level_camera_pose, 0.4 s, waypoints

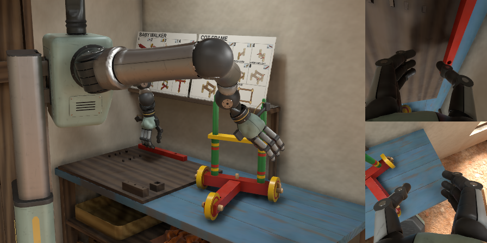R 277 429 1430, 60 77 22, 42 -7 -90, 65, tips 0 -42 145, 23 41 147, 0 41 147, -23 41 147. L -140 619 2181, 14 98 15, 65 -20 74, 43, tips 0 31 145, 23 -29 147, 0 -30 146, -23 -30 146. Base. Camera 731, 0 23 97, 100 0 0
R569607608560577522542493410065t500500500i500500500m500500500r500500500 L465655795514598515565480574043t500500500i500500500m500500500r500500500 B500500500

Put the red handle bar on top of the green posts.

R569607608560577522542493410066t500499500 L471666821516597518567476570044i500499500m500499500
